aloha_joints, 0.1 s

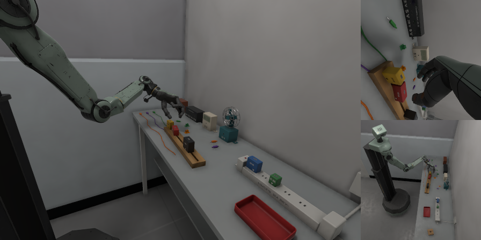R joints -54 27 82 -57 -91 7, 574 345 961, 26 -70 -67, 94 34 1, 49, tips 19 22 149, 31 90 150, 8 91 150, -13 48 80. Torso joints 681. Base. Camera 458 -574 1287, 15 92 -36, 99 -15 3
[-0.949, 0.474, 1.431, -0.987, -1.586, 0.120, 0.43, 0.019, 0.022, 0.149, 0.031, 0.090, 0.150, 0.008, 0.091, 0.150, -0.013, 0.048, 0.080, 0.681, 0.000, 0.000, 0.000]

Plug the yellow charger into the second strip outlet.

[-1.012, 0.508, 1.339, -1.029, -1.605, 0.163, 0.42, 0.019, 0.022, 0.149, 0.031, 0.090, 0.150, 0.008, 0.091, 0.150, -0.013, 0.048, 0.080, 0.681, 0.000, 0.000, 0.000]
